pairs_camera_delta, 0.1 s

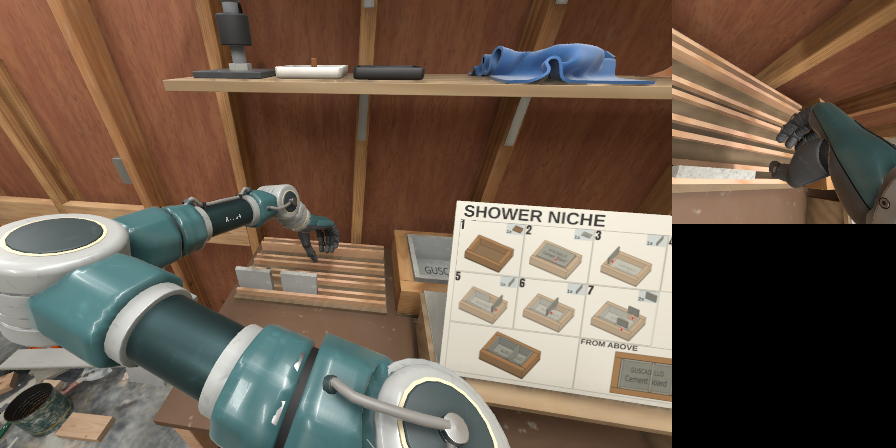R -46 76 691, 19 88 44, 48 -47 74, 26, tips 15 26 125, 21 67 126, 4 67 125, -13 68 122, -27 70 109. Base. Head -66 33. Camera 597, 0 -84 -55

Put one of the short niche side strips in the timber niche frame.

position x=-54 y=+3 z=+0 rotation rx=-0.5 ry=-5.5 rz=-5.4 grip=-1 thumb thumb_x=+0 thumb_y=+0 thumb_z=+0 index index_x=+0 index_y=+0 index_z=+0 middle middle_x=+0 middle_y=+0 middle_z=+0 ring ring_x=+0 ring_y=+0 ring_z=+0 little little_x=+0 little_y=+0 little_z=+0 | base forward=+0 left=+0 turn_left=+0.0 | head pan=+0.1 tilt=+0.0
